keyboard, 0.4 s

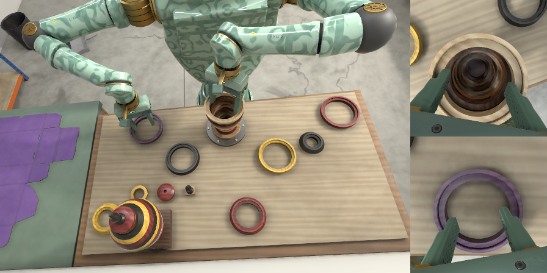R -309 764 426, 3 99 -10, -97 0 -25, 55. L -11 643 415, -10 98 -19, -85 1 53, 73. Base. Camera 1679, -10 90 43, 99 11 0

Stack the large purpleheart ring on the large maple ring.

R> d1 f13 L> f9 z4
